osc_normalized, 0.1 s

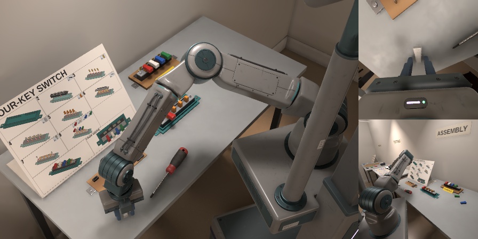R 62 599 16, 0 0 -100, 8 -100 0, 30. Base. Camera -538 646 1076, 63 -22 -75, -33 -95 1

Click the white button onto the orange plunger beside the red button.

[0.000, -0.001, -0.006, 0.000, 0.000, 0.000, 0.46, 0.000, 0.000, 0.000]
